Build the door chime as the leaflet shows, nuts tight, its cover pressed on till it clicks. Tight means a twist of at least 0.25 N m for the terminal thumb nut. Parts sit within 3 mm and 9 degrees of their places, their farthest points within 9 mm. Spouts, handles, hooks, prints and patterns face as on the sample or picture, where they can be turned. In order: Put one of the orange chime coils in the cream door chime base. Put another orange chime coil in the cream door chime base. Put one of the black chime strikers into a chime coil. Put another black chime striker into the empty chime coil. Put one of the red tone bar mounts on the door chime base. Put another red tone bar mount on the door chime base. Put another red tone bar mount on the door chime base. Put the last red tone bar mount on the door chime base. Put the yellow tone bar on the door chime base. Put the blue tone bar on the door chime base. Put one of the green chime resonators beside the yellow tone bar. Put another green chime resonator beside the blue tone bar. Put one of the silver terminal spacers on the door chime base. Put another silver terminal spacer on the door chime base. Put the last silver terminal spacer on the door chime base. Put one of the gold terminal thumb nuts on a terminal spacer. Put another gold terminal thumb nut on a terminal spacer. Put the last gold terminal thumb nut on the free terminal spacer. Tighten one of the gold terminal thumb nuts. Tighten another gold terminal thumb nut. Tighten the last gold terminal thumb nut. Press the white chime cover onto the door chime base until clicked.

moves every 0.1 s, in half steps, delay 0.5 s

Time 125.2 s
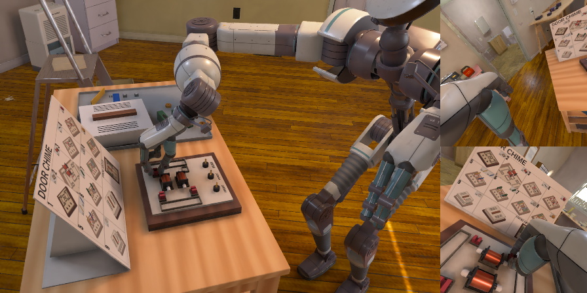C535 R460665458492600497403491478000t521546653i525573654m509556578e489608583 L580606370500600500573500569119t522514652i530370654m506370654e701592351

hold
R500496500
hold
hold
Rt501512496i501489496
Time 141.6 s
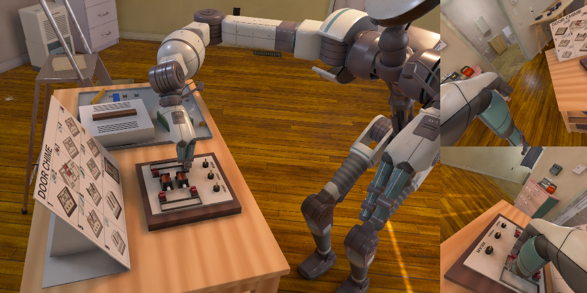C535 R480664465501600498528497404004t522541653i524575655m509556579e495604600 L580607370500600500573500569119t522514652i530370654m506370654e701592351

Rt502509498i501492498
Rt501503499i501497499
R500502500t500499500i500501500
hold
Rt500499500
Rt500499500i499501500
Rt500497500i499503500
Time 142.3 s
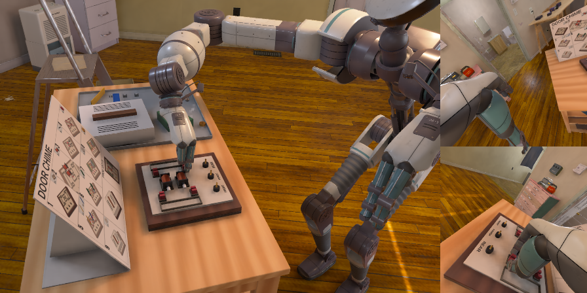C535 R480664465501600498528497404004t522541653i524575655m509556579e495605600 L580607370500600500573500569119t522514652i530370654m506370654e701592351

Rt500496500i499504500
hold
Rt500499500m500498504
Rm500497506
R500500500m500500507
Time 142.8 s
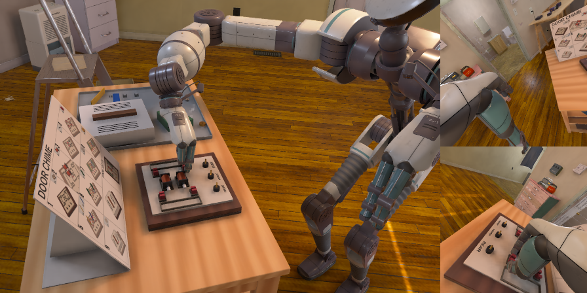C535 R480664465501600498528497404007t521539653i523577655m509556579e495605600 L580607370500600500573500569119t522514652i530370654m506370654e701592351

Rm500500505
hold
Rm500500503
R500498500m500500503
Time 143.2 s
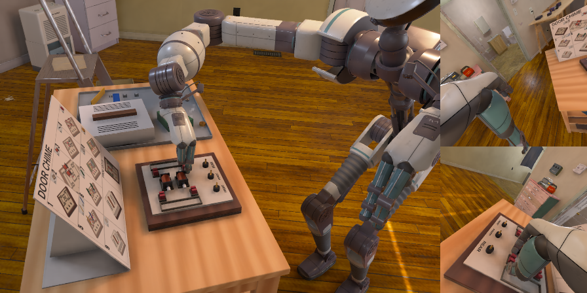C535 R480665465501600498528497404012t521535653i523581655m509554581e495605600 L580607370500600500573500569119t522514652i530370654m506370654e701592351

R500490500
R500480500m500500503
R498478500502500502500m500500503
R498484498503500504500
R500492498m500501502
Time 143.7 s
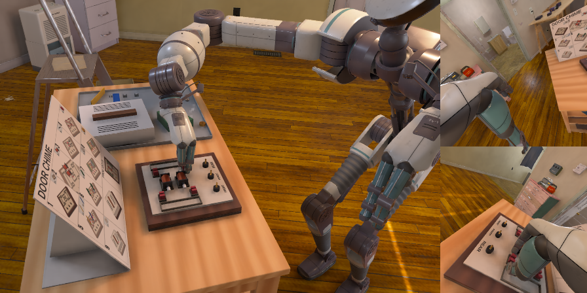C535 R480665465501600498528497404011t521536653i523581655m509554587e495605600 L580607370500600500573500569119t522514652i530370654m506370654e701592351

hold
hold
Ri500497500
Rt500504501i501494500
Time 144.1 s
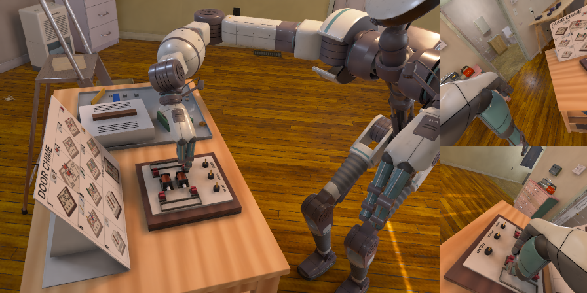C535 R480661465501600498528498404011t521536653i523581655m509554591e495604600 L580607370500600500573500569119t522514652i530370654m506370654e701592351

Ri501494500
Rt500504500i501493500
Rt500506500i501494500
Rt500506500
Rt500505500
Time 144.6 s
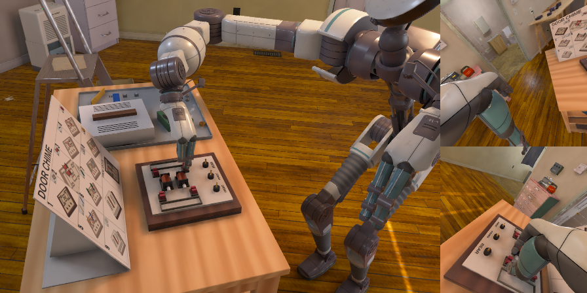C535 R480660465499600499528499404011t521536653i523580655m509554593e495603599 L580607370500600500573500569119t522514652i530370654m506370654e701592351

Rt500503499i500496499
Ri500499500
R500502500t500501500
Ri500502500
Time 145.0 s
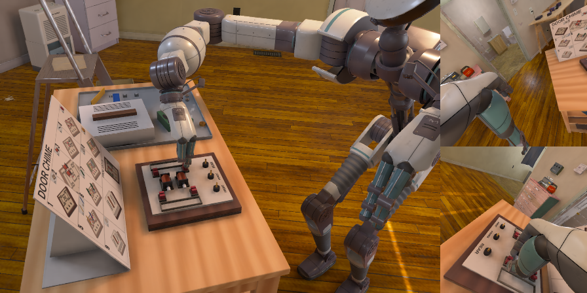C535 R480660465499600499528499404003t521540654i524572655m509554593e495604599 L580607370500600500573500569119t522514652i530370654m506370654e701592351

R500504500i500501500
R500508500
R500514500
R498522500
R498524502
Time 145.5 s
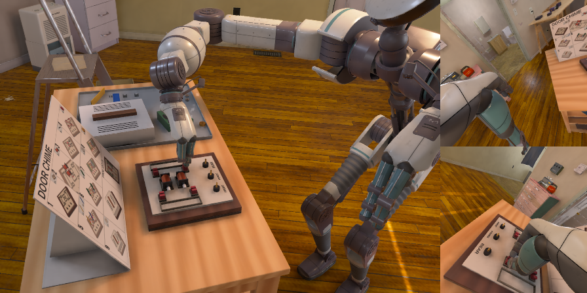C535 R480660465499600499528499404000t522546653i525569655m509554593e495604599 L580607370500600500573500569119t522514652i530370654m506370654e701592351

R500530502
R500534502e500502500
R498538502
hold
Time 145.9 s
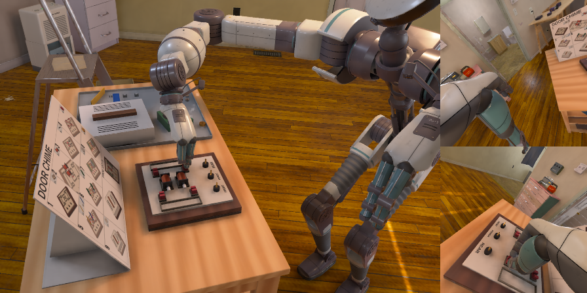C535 R480662465499600499528499404000t522546653i525570655m509554593e495604599 L580607370500600500573500569119t522514652i530370654m506370654e701592351

R498536502
R498526502
R498512502
R498498502
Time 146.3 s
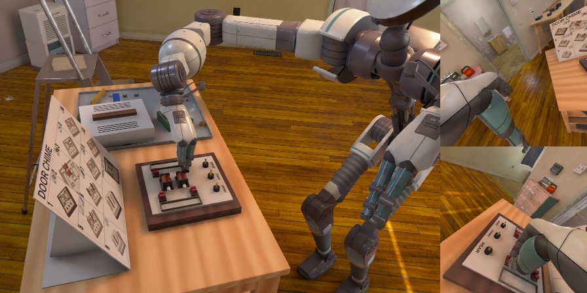C535 R480663465499600498528499404000t520547653i524570655m509554593e495604599 L581606371500600500573500569119t522514652i530370654m506370654e701592351

R498484502t502499500
R500472500t501499500
R502466500
R502478500t499500500
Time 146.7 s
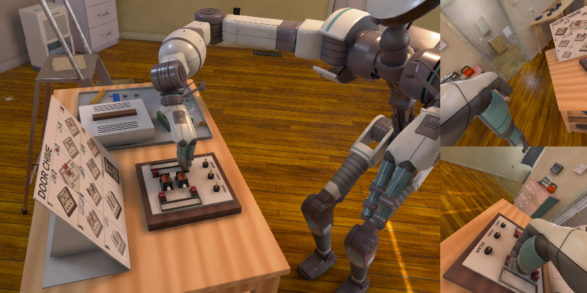C535 R480663465499600498527499404000t521547653i524570655m509554593e495604599 L581606371500600500573500569119t522514652i530370654m506370654e701592351

hold
hold
hold
hold
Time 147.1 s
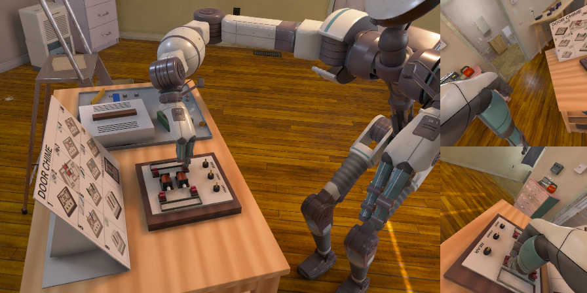C535 R480659465499600499528499404000t522546653i524570655m509554593e495603599 L580607370500600500573500569119t522514652i530370654m506370654e701592351

R500498500t500499501i500503501m500500501
Rt499486503i500518503m499501514
Rt499465503i502539503m498513538
Rt500452500i505543500m499548556
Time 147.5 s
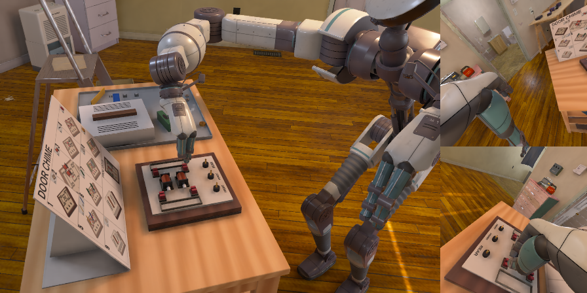C535 R480657465499600499528499404000t521546653i525570655m509554593e495603599 L580607370500600500573500569119t522514652i530370654m506370654e701592351

Rt501454496i506541495m501571545
Ri508524495m502554523
Ri505516496m502531503
Rm501513500
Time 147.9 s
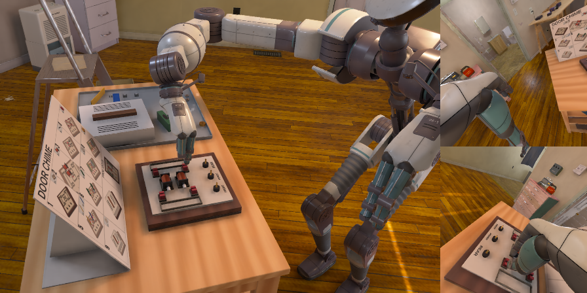C535 R480656465499600499528499404008t521539655i524581657m508554601e495603599 L580606370500600500573500569119t522514652i530370654m506370654e701592351

hold
Rt500503501i501500500m500499500
R493496509500504500500t500507501i500496501m500493500
R483490522500510500500t500510501i500493501m500489500
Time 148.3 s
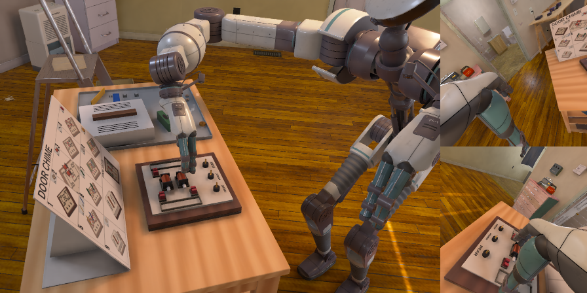C535 R480657465499600499528499404113t521489653i532625655m508620655e495603599 L580607370500600500573500569119t522514652i530370654m506370654e701592351

R469486540500518500500t500511500i500490500m500489500e519486541
R457488557500526500500t500511500i500490500m500489500
R445490568500532500500t500511500i500490500m500489500
R440494575500536500500t500511500i500490500m500489500
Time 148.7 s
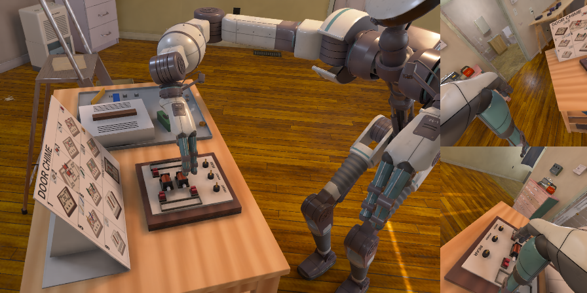C535 R480656465499600499528499404119t522488652i534629654m509627655e495603599 L580607370500600500573500569119t522514652i530370654m506370654e701592351

R438496577500538500500t500511500i500489500m500489500
R438496579500538500500t500511500i500489500m500489500
R438496579502538502500t500510500i500489500m500489500
R438498579502538502500t500510500i500489500m500489500
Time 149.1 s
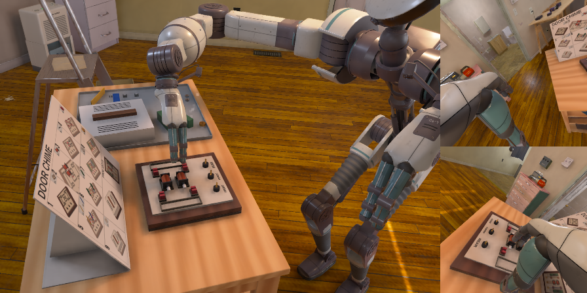C535 R473654474499600499513499401092t522502653i534617655m509613655e499601607 L580607370500600500573500569119t522514652i530370654m506370654e701592351

R438500577500536500500t500509500i500489500m500489500
R438500577500536500500t500509500i500489500m500489500
R438498577500538502500t500509500i500489500m500489500
R438500579502538502500t500510500i500489500m500489500
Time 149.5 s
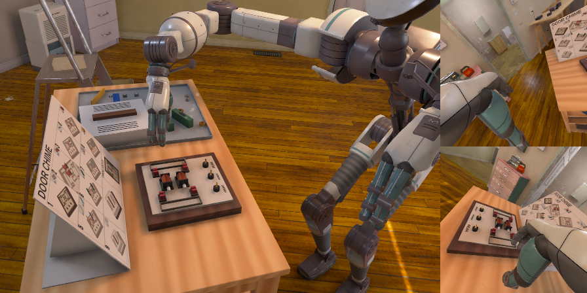C535 R459653491499600499485499401066t522515653i533603655m509600655e506600619 L580607370500600500573500569119t522514652i530370654m506370654e701592351

R438500579502538500500t500510500i500489500m500494500
R438502577500538500500t500510500i500494500m500495500
R438502577500536502500t500504500i500495500
R440502579502536502500t500504500
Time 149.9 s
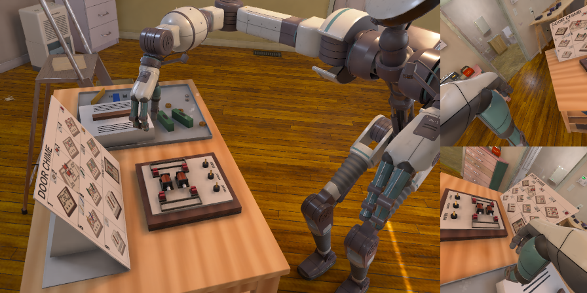C535 R446653507499600499459499409041t522526653i533590655m509586655e514600629 L580607370500600500573500569119t522514652i530370654m506370654e701592351

R438502579502538502500t500505499i500495499m500497499
R438502577500538502500t500502500i500499500m500500499
R438504577500538502500
R438504577502538500500i500501500m500501500
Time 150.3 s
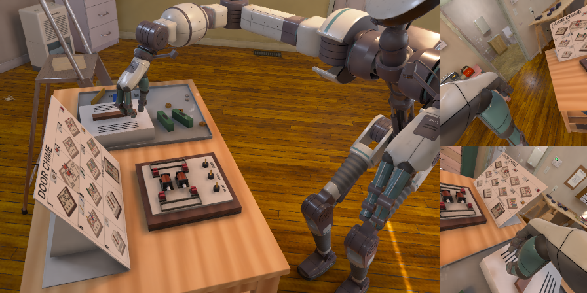C535 R433653524500600499435499424019t522538654i534578655m509577655e519599634 L580607370500600500573500569119t522514652i530370654m506370654e701592351

R438504577502536500500
R438506577502536502500
R438506577502538502500
R438506577502538502500
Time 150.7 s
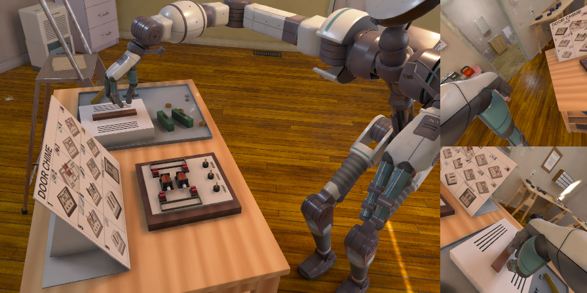C535 R420653541499600499417499444013t522541653i534575655m509575654e522599638 L580607370500600500573500569119t522514652i530370654m506370654e701592351

R436508577502538502500
R438512577502538502500
R438514575502536502500
R441516571502534502500
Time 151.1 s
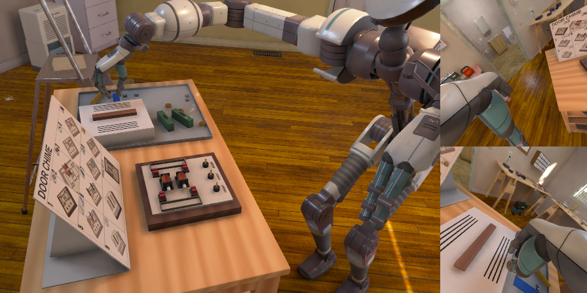C535 R407654558499600500405499469015t522540654i534575654m509576654e523599638 L580607370500600500573500569119t522514652i530370654m506370654e701592351

R453524555502528500500e478500481
R469532539502520500500e484496486
R482524518502510502500e489496493
hold
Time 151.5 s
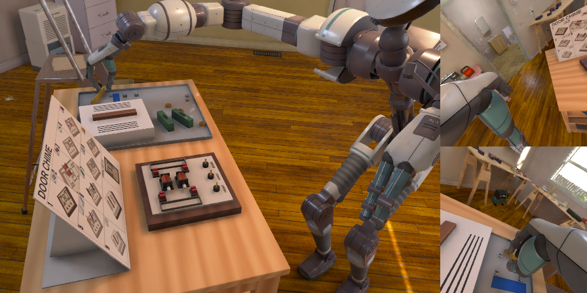C535 R394656575499600500400499496015t522540654i534575654m509576654e520600636 L580607370500600500573500569119t522514652i530370654m506370654e701592351

R500500500
R502500500500500500500
hold
hold
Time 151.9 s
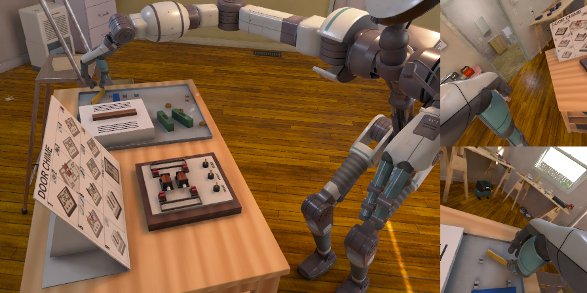C535 R385661586499600500401499514015t522540654i534576654m509576654e517600632 L580607370500600500573500569119t522514652i530370654m506370654e701592351

hold
R497508488
R496518479500502498500
R495526479
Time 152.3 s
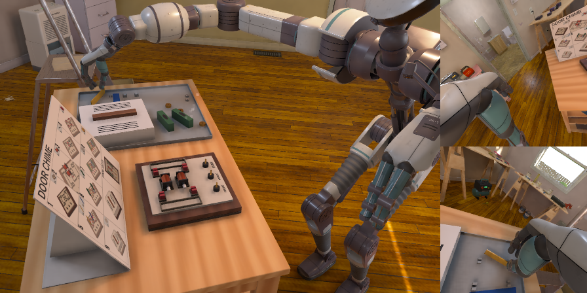C535 R385662586498600501401498515015t522540654i534576654m509576654e516600632 L580606370500600500573500569119t522514652i530370654m506370654e701592351

R496528485
R499524492
R500520498
R500516502
R500512500
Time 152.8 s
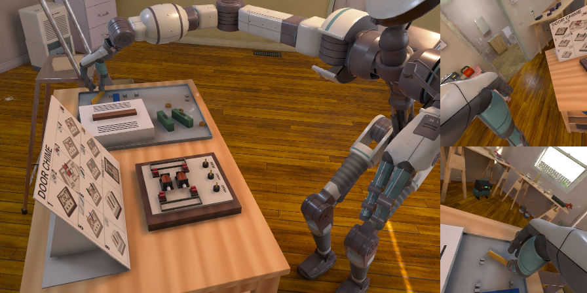C535 R384663584499600500401499515015t522540654i534576654m509576654e515600630 L580606370500600500573500569119t522514652i530370654m506370654e701592351

R500506500
R500502500
hold
hold
